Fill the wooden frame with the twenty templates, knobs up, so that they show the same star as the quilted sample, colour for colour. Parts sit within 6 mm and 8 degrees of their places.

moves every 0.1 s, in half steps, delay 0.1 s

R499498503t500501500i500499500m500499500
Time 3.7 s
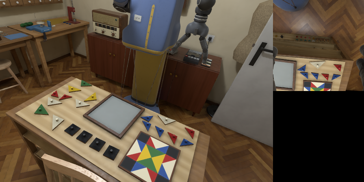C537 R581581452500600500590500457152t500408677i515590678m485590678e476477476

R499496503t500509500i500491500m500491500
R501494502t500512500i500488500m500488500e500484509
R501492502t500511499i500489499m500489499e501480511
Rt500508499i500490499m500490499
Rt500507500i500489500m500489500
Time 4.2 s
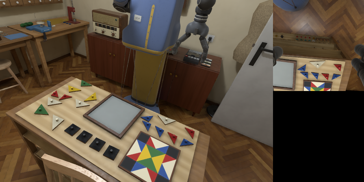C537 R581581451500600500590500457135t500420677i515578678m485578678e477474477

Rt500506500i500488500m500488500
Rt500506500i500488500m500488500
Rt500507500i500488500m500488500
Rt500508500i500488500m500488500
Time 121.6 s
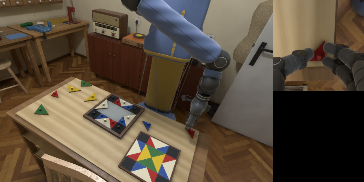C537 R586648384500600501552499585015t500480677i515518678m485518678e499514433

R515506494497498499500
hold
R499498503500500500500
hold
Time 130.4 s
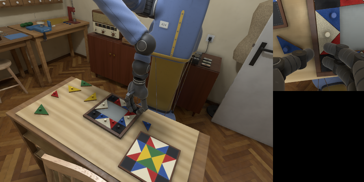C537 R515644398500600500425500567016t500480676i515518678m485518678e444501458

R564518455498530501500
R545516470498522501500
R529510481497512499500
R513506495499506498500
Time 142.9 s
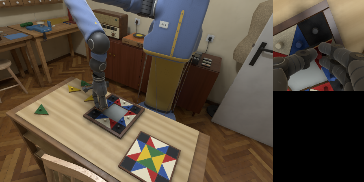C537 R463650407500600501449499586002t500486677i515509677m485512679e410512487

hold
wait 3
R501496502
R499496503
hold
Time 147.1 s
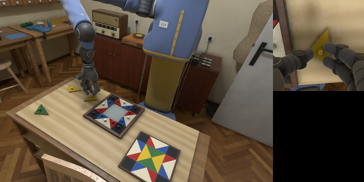C537 R444649435500600500419501559016t500480676i515519678m485519678e392514517

hold
hold
R503510501
R503522501
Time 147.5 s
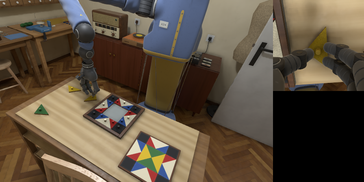C537 R443650436500600500419500559016t500480676i515519678m485519678e391515518

R503524501
R504518502t500504500i500496500m500495500
R504512502t500505500i500495500m500494500
R503508501t500505500i500495500m500494500
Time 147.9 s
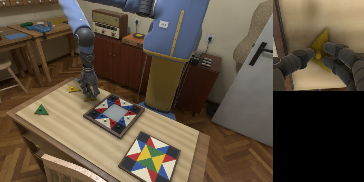C537 R443655436500600500419500559013t500482676i515517678m485517679e391518517

R503502501t500505500i500495500m500494499
Rt500505500i500495500m500494499
Rt500499500i500495500m500499500
Ri500495500
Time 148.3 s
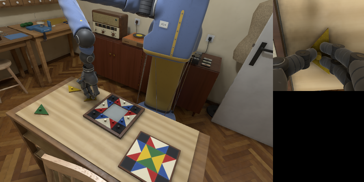C537 R443656436500600500419500559003t500486677i515511678m485513679e391519516

Rt500504498i500499499m500496498
Rm500497499
R503496501t500505499
R503484501
R503470501t500503499
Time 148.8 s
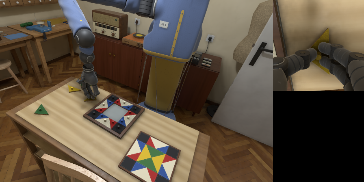C537 R443656436500600500419500559002t500486677i515509677m485513679e391519516

R510458497
R519454489
R535458476
R548466463
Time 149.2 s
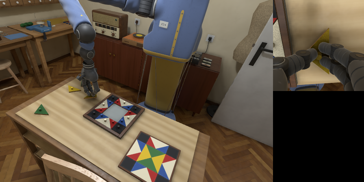C537 R445648435500600500419500559002t500487677i515509677m485513679e392516517

R565474449e535482432
R578480439e545486417
R587488435e549494412
R586498437e550506414
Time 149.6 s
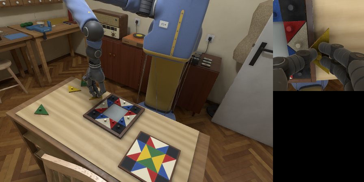C537 R457643425500600500419500559002t500487677i515509677m485513679e399511504

R577504445e544510427
R562510456e539514439
R544516468
R529520481
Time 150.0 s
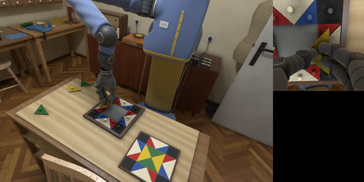C537 R473644413500600501419500559002t500486677i515509677m485513679e409512487

R514524492
R506522499
R501514502
hold
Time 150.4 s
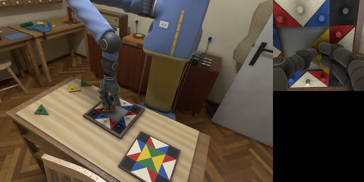C537 R477650410500600500419500559002t500486677i515509677m485513679e412516483

R503498501498500501500
hold
hold
R503498501500502500500
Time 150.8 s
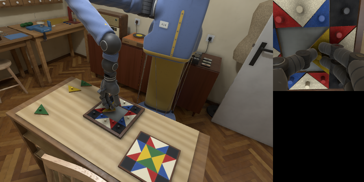C537 R477650410500600500419500559002t500486677i515509677m485513679e412516483

R503502501m500496498
R503506501500502500500
R503508501
R501508502
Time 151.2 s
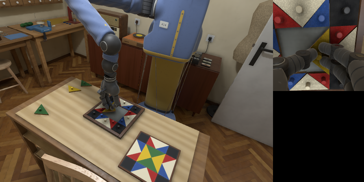C537 R477651410500600500420500560002t500487677i515509677m485513679e412517483

R501506502
R499502503
R499500503
R499502503
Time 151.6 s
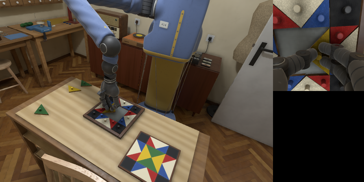C537 R476653410500600500420500560002t500487677i515509677m485513678e411518482

R501502502
R503500501
hold
hold
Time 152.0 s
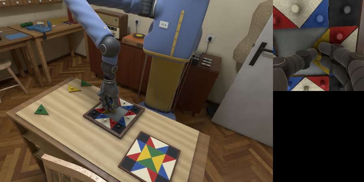C537 R476654410500600500420500560002t500487677i515509677m485513678e411519483

Rt500501500m500498499
R503496501t500499500m500499500
Rt500498500i500502500m500502500
Rt500497500i500503500m500503500
R503494501t500496500i500505500m500504500
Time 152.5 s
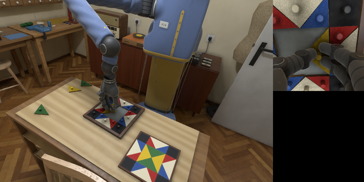C537 R476654410500600500420500560005t500485677i515510677m485514679e411519483

R501490502t500496500i500507500m500504500
R501482502i500506501
R501472502
R496462500500502500500
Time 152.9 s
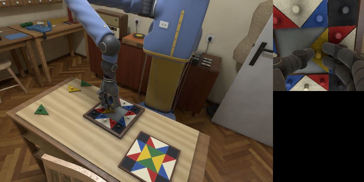C537 R476652411500600500420500560014t500481677i515517678m485518679e411518483

R484458500500506500500i500501500e495478515
R461466497500514500500i500501500
R437476494500520500500
R412490495500526500500
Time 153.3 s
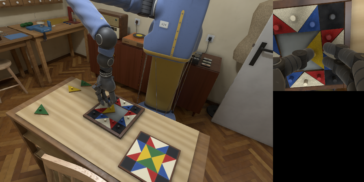C537 R470644410500600499424501565015t500480677i515518678m485519679e409513487

R397496492501532502500
R387498491501536502500e473510538
R384496490500536500500e475510537
R382496491500536500500e478512533
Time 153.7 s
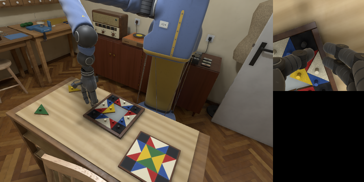C537 R447644407500600500442500581015t500480677i515518678m485519679e403515496

R380498492501538502500
R381496489499538503500
R381496489499538503500
R381496489499536503500
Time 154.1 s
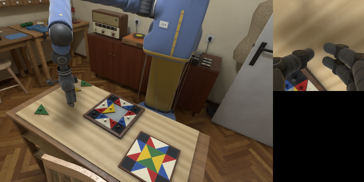C537 R421644405501600500466500594015t500480677i515518678m485519679e398517503

R381498489499536503500e494516506
R384502490499536503500e497518499
R389508491499536503500e501522490
R404516493499530503500
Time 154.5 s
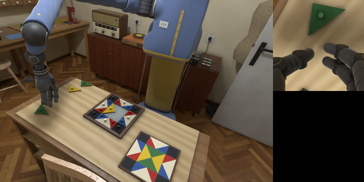C537 R396645402501600500492500600015t500480677i515518678m485519679e396520505

R420518493499526503500
R446514494499518503500
R469510497499510503500
R487504501
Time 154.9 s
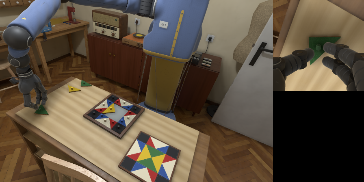C537 R380649400501600500509500600015t500480677i515518678m485519679e397524503

R498498501498502501500
hold
hold
hold
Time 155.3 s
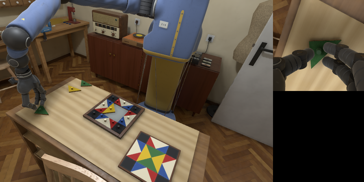C537 R379649400500600500510500599015t500480677i515518678m485519679e396525503

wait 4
R504508502
R504522502
R504524502
R503518501t500505500i500496500m500495500
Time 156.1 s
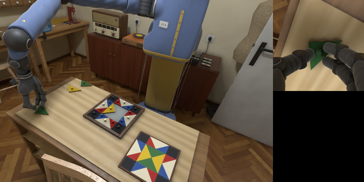C537 R379652400500600500510500599015t500480677i515518678m485519679e396527503

R503512501i500495500m500494500
R503506501t500506500i500495500m500494500
Rt500506500i500495500m500494500
R502498503t500503500i500495500m500498500
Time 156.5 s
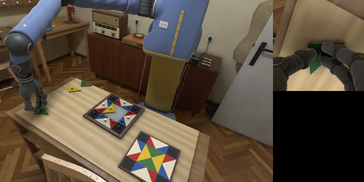C537 R379656400500600500510500599006t500485677i515514678m485514679e397529502

Rt500500499i500495500m500499499
Rt500503499i500499500m500497499
Rt500505498i500500499m500495498
R503498501
R503496501
R503484501
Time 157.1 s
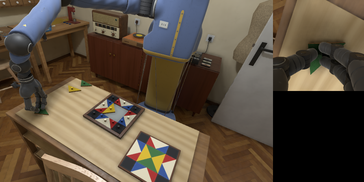C537 R379656400500600500510500599002t500487677i515510677m485513679e396529502

R504470502
R510456501500506500500
R519454501500514500500
R539458501500526500500
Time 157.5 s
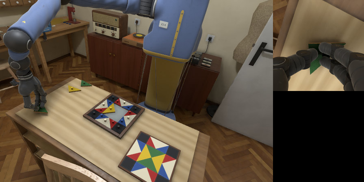C537 R380651401500600500512500599001t500487677i515510677m485513679e396527503

R558464501501542502500
R576472500500558500500e501500497
R590480500502570499500
R597488500502576499500
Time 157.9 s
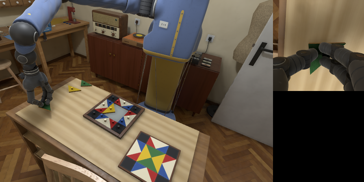C537 R390644401500600499540501592001t500487677i515510677m485513679e395524506

R599494501500578500500
R599498501499578498500
R599498501501578497500e506522483
R598496499502578499500e511516475
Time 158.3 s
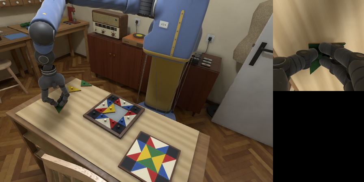C537 R411643401499600499583501556001t500487677i515510677m485513679e395528505

R601496500502578499500e511518475
R601498500500578500500e514520472
R598498499499578498500
R598498499499578498500
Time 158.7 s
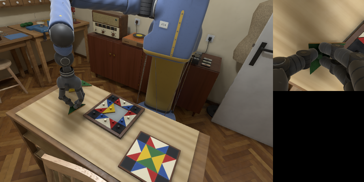C537 R431643401499600500600501503001t500487677i515510677m485513679e397530500

R598498502502578499500
R597496500502576499500
R594496500499574498500e521508465
R592498501499572498500e527482462
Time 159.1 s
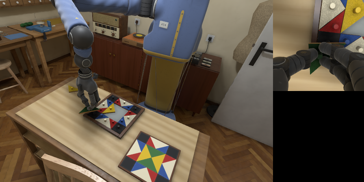C537 R452643401500600500586500449001t500487677i515510677m485513679e401535493

R594496500500572500500e529484458
R592500501500572500500e533488456
R582504499499564498500e535478457
R569510500499554498500e534462462
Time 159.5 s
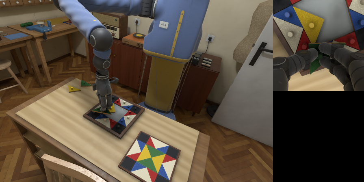C537 R471643401499600500548500412001t500487677i515510677m485513679e408532484

R549516502501538497500e531464469
R531520503502524499500e520478479
R513524502e511500487
R503522501e499510498
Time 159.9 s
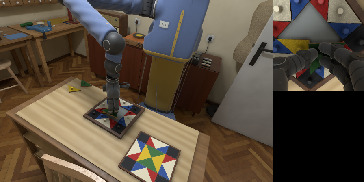C537 R482647401500600500520500402001t500487677i515510677m485513679e415524477

R501512502
hold
hold
hold
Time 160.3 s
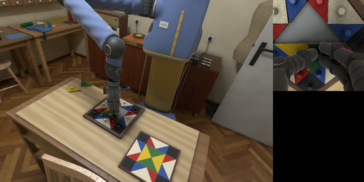C537 R482650401500600501519501402001t500487677i515510677m485513679e415525476

R500500500498502501500
R500502500
R501506502500502500500
R501508502
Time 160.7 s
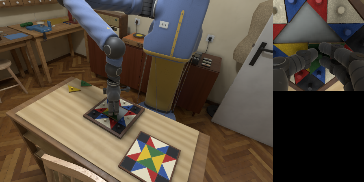C537 R482651401500600500518500402001t500487677i515510677m485513679e415525476

R501510502
R500506500
R500502500
R498500501
